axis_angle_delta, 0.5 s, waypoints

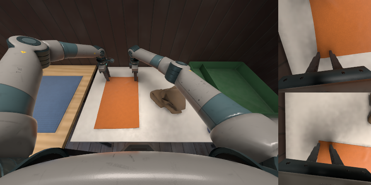R 735 32 16, 0 0 -100, -100 -1 0, 40. L 732 282 16, 0 0 -100, -100 -1 0, 40. Base. Head 0 54. Camera 130 2 638, 58 0 -82, 0 -100 0

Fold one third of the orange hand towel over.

right position: 0.0 0.0 -0.3
left position: 0.0 0.0 -0.4
base: 0.0 0.0 0.0
